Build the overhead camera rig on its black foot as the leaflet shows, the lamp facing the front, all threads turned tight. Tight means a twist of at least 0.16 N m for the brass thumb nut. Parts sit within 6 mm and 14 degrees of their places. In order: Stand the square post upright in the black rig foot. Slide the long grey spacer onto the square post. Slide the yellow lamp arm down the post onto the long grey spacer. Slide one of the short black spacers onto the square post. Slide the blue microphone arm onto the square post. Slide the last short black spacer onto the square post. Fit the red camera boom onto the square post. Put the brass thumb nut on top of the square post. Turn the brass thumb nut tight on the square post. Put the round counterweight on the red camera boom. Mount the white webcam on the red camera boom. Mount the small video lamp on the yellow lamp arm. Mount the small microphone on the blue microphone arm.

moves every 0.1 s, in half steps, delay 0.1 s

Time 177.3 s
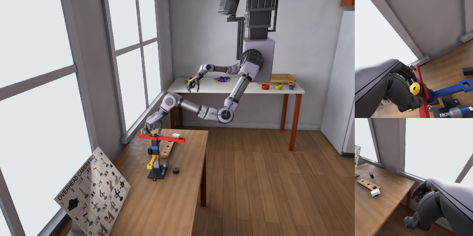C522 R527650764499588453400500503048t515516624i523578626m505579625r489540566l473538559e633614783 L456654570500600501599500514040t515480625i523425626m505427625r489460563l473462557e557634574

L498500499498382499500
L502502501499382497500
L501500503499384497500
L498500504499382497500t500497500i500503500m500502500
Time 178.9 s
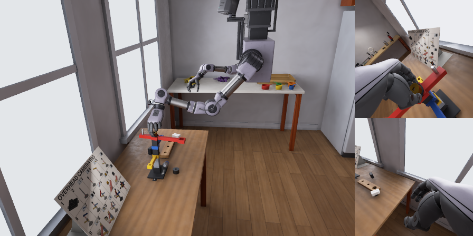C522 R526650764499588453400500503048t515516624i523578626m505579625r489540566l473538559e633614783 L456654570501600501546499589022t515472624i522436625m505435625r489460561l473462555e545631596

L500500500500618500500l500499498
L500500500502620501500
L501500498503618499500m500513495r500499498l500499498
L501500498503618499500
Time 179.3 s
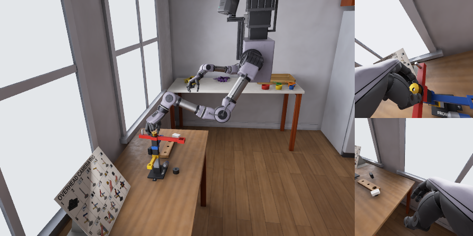C522 R526650764499588453400500503048t515516624i523578626m505579625r489540566l473538559e633614783 L456654571501600499597500526022t515472624i522436625m505434625r488459558l473462553e556635578

L499500497503618499500
L499500497502618501500r500499499l500499499
L499500497503616499500
L499498497503612499500t501481494i499509497m500509496
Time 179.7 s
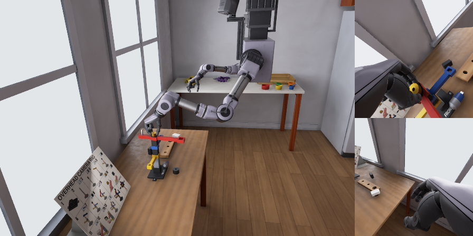C522 R526650764499588453400500503048t515516624i523578626m505579625r489540566l473538559e633614783 L456654570501600499589499455022t515472624i522436625m505435625r488458557l473461552e553625563

L500498500504584500500t500494499i500503499m500503499
L501498503503552499500t500501500i500499500m500499500r500501501l500501501
L500498500501502498500
L498500499500458500500i500499500m500499500
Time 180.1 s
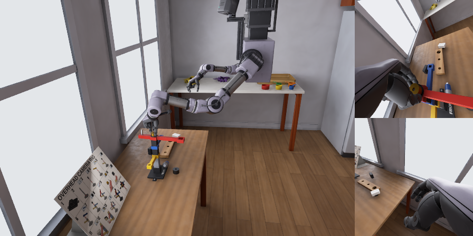C522 R526650764499588453400500503048t515516624i523578626m505579625r489540566l473538559e633614783 L456654570500600500539500408025t515474625i522435626m505434625r488457556l472461551e540614567

L501502498500418500500t499500500m500499500
L502500501500396500500t500503500i500497500m500497500
L501500503502386501500t501506500i501492500m500493500r500501503l500501502
L499500502502384501500i501492500r500501505l500501505
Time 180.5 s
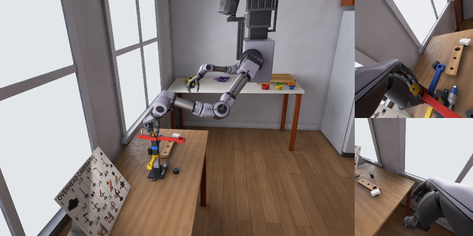C522 R527650764499588453400500503048t515516624i523578626m505579625r489540566l473538559e633614783 L456654570501600499578499437029t514476625i522433626m505432625r488458557l473461552e551623563

L499502502500380500500t500503500i500496500m500497500r500501506
L499500502500380500500t500500499r500501505l500500505
L499500502498382499500t500499500m500501500r500501504
L500500500498384499500
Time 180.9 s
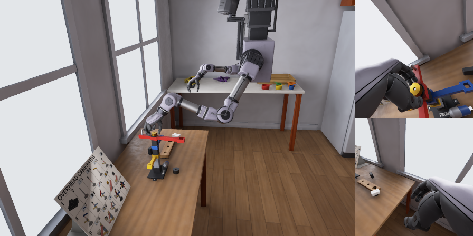C522 R527650764499588453400500503048t515516624i523578626m505579625r489540566l473538559e633614783 L456654570500600501599499514039t515480624i523426626m505426625r489460563l473462557e557634574

L499502502498384499500l500500501
L499502502498382499500
L499500502497384496500
L499500502499384497500t500498500i500504500m500502500
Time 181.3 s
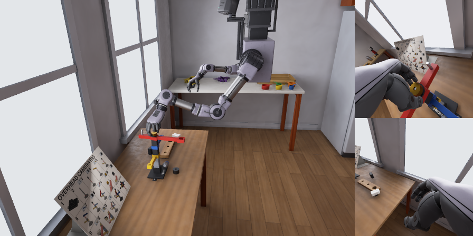C522 R527650764499588453400500503048t515516624i523578626m505579625r489540566l473538559e633614783 L456654570499600501556499583038t515479624i523427626m505427625r489460566l473462559e548633593

L499500502499380497500t500494500i499507500m500506500
L501500503499388497500t500491500i499510500m500509500
L502498501499416497500t500489500i499507500m500511500
L502498501499446497500t500501500i500502500m500505500
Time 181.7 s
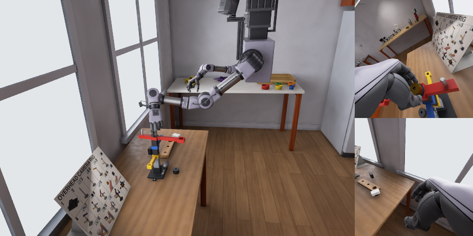C522 R526650764499588453400500503048t515516624i523578626m505579625r489540566l473538559e633614783 L456655570499600501479499598028t515475625i522433626m505432625r489460566l473462559e532617603

L502500501499474497500t502493498i500505498m500503498
Lt503481494i499510497m500507496r500499498l500500498
Lt504474491i499512496m500509495r500500497
Li499512496m500510495l500500497
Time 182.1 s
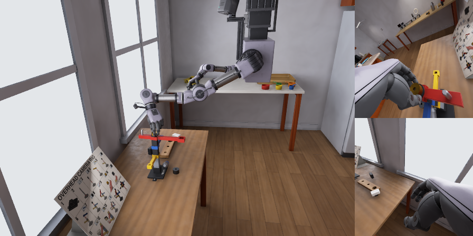C522 R526650764499588453400500503048t515516624i523578626m505579625r489540566l473538559e633614783 L456654570500600500455500589025t514474625i522435626m505434626r489460565l473462559e526607604

L500500500500504500500t504475492i499515496m500511496r500500497
L500500500502524501500t504475492i499516495r500500497l500500498
L500498500502552501500m500511496l500500498
L500500500500582500500t503478494i499513496m500509497r500500497l500500498
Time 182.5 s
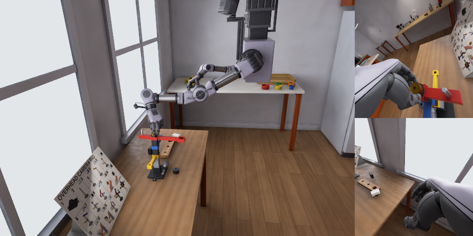C522 R526650764499588453400500503048t515516624i523578626m505579625r489540566l473538559e633614783 L456654570500600500457500590023t514473624i522434626m505435625r489460562l473462556e527610604

L500500500500604500500t502480494m500507497l500499498
L501500498500616500500r500499497l500499498
L501500498500618500500t502478493i499514496m500508497l500499498
L500500500500618500500t502475491i499515495m500509496l500499498
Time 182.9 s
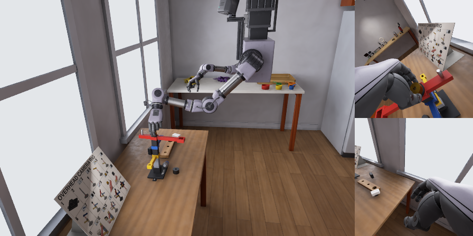C522 R527650764499588453400500503048t515516624i523578626m505579625r489540566l473538559e633614783 L456655570500600501527499596023t515473624i522434626m505436625r489460558l473461553e542628599

L500500500500616500500t502472490i499516494m500511495r500499499
L500500500502616501500l500499499
L500498500502616501500r500499499l500499499
L500498500502616501500i499516495m500510496r500499499
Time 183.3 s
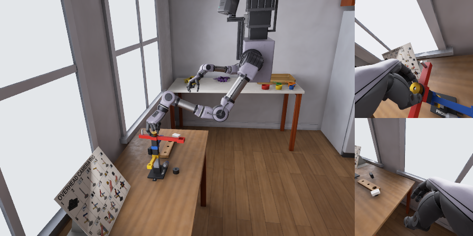C522 R527650764499588453400500503048t515516624i523578626m505579625r489540566l473538559e633614783 L456655570501600499590500545023t515473624i522434625m505436625r488458557l472460551e554635583

L498498499503616499500
L498498499503618499500
L498498499503616499500
L500500500503618499500
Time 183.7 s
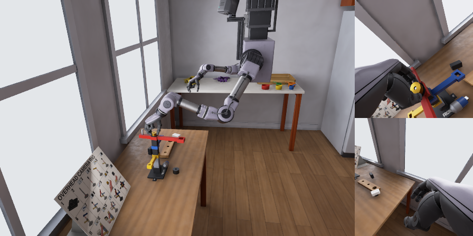C522 R526650764499588453400500503048t515516624i523578626m505579625r489540566l473538559e633614783 L456655570501600499594499465022t517472624i522434626m505437625r488457556l472460551e556628565

L499500502500496500500t498481494i499513497m500505498
Lt498495499i500504499m500501500
Lt498500500i500501500m500498501
Lt502501500i500499500m500498500
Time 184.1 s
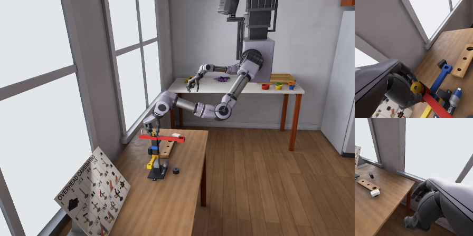C522 R527650764499588453400500503048t515516624i523578626m505579625r489540566l473538559e633614783 L456655571501600499584499446022t516472624i522433626m505438624r488457556l472460551e553625563

hold
Lt501500500i500499500m500498500
Lt498499500i500503499m500501501r500503511l501503509
L500500500500506500500m500503501
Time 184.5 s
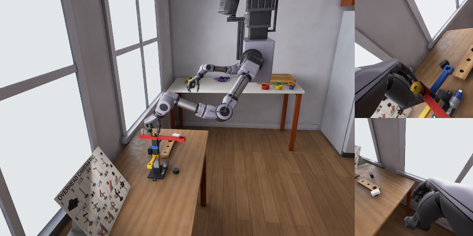C522 R527650764499588453400500503048t515516624i523578626m505579625r489540566l473538559e633614783 L456655570501600499585499448026t518474624i522431626m505436624r488457556l472460551e553626563

L500500500500512500500
L501500498500514500500t501481495i499509498m500505498r500499501l500500501
L500500500500514500500t503465487i499517495m500512494r500500497l500500498
L502500501500514500500t505455478i498523492m500517490
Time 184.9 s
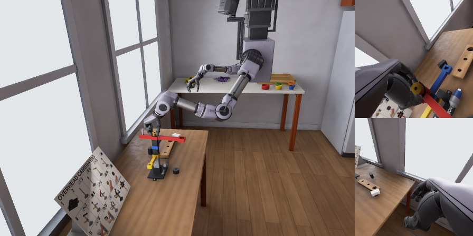C522 R526650764499588453400500503048t515516624i523578626m505579625r489540566l473538559e633614783 L456655570500600499582499443024t516474625i522434625m505438625r489460566l473463559e552625563

L500500500500516500500t505458479i498524491r500500497l500500497
L500500500500516500500t505458479i498526490m500519490r500500497
L499500502500514500500r500500497l500500498
L501500503501510498500r500500497l500500498
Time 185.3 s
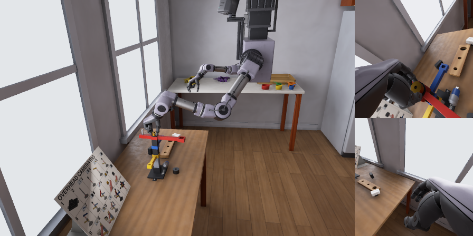C522 R526650764499588453400500503048t515516624i523578626m505579625r489540566l473538559e633614783 L456655570500600499576499434021t518471624i522433626m505438625r489460562l473463556e551623563

L501500503501508498500
L502500501500506500500t501460480i498525491m500517491r500499497l500499498
L502500501500506500500
L500500500500500500500t500461482i498524491m500516492l500499498
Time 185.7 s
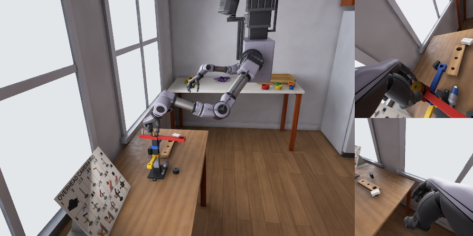C522 R526650764499588453400500503048t515516624i523578626m505579625r489540566l473538559e633614783 L456655570500600499572499431020t519471624i522433626m505439625r489460559l473462554e550622563

Lt500462482r500499499
hold
Lr500499499l500499499
hold
Lt500463484i498523492m500515492r500499499
Lt499481494i499512497m500508496
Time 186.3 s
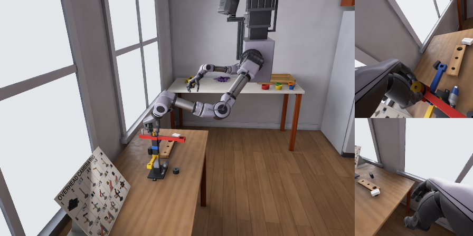C522 R526650764499588453400500503048t515516624i523578626m505579625r489540566l473538559e633614783 L456655570500600499573499431021t519471624i522433626m505439625r488458556l472461551e550622563

Lt500501500i500501500m500501500r500500501l500501500
Li500499500m500499500r500501501
hold
Lt500499500i500499500m500498500
Lt499500500i500498500m500498500
Lt499504500i500495500m500493500r500500501l500500501
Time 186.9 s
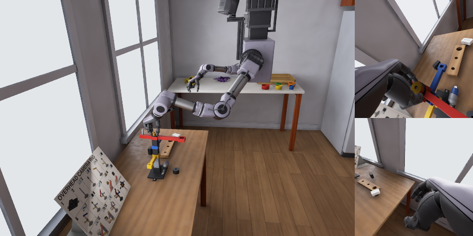C522 R526650764499588453400500503048t515516624i523578626m505579625r489540566l473538559e633614783 L456655570500600499572499431026t519474625i522431626m505437625r488458557l473462551e550622563

Lt497508499i501492499m500488500r500501505l500501504
Lt497510499i501491499m500484499l500500506
Li501495499m500491500r500501506l500500506
Lt498503500i500499500r500501505l500500504
